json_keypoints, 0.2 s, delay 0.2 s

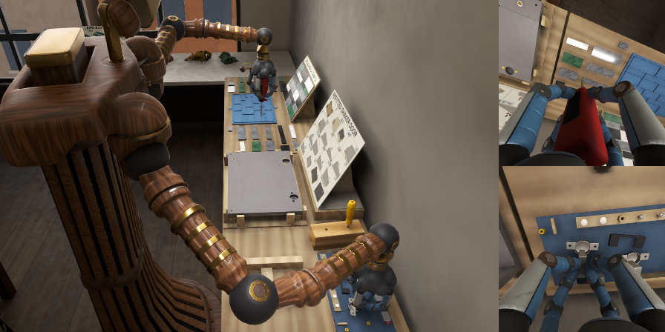R 689 -458 51, -1 0 -100, 86 51 0, 13, tips 0 -16 175, 17 5 175, 4 16 176, -15 -5 175. L 619 644 281, -2 -1 -100, -83 56 1, 35, tips 0 29 177, 30 -3 177, 2 -26 176, -26 -2 176. Base. Camera 181 -1121 1097, 17 80 -57, 98 -21 -1
{"right": {"points": [689.4, -458.5, 171.1, 674.7, -466.4, 51.1, 702.9, -449.8, 51.0], "thumb": [0.0, -16.1, 174.8], "index": [16.9, 4.8, 175.4], "middle": [3.7, 16.2, 175.6], "ring": [-15.4, -5.2, 175.0]}, "left": {"points": [621.1, 644.6, 401.1, 596.4, 659.6, 281.4, 642.1, 628.4, 280.9], "thumb": [0.0, 28.8, 176.7], "index": [30.0, -2.9, 176.9], "middle": [1.8, -26.2, 176.4], "ring": [-25.5, -2.3, 176.2]}, "base": [0.0, 0.0, 0.000]}

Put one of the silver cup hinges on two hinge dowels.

{"right": {"points": [686.4, -438.1, 211.0, 677.4, -442.9, 91.1, 694.6, -432.8, 91.0], "thumb": [0.0, -11.3, 172.4], "index": [7.3, 0.1, 170.2], "middle": [0.4, 6.3, 169.9], "ring": [-5.8, -0.3, 169.3]}, "left": {"points": [621.0, 644.5, 402.4, 602.4, 655.3, 282.6, 635.9, 632.4, 282.2], "thumb": [-2.0, 4.9, 162.9], "index": [-4.1, -3.8, 155.9], "middle": [3.7, 8.9, 152.4], "ring": [8.5, -3.2, 154.2]}, "base": [0.1, 0.0, 0.000]}
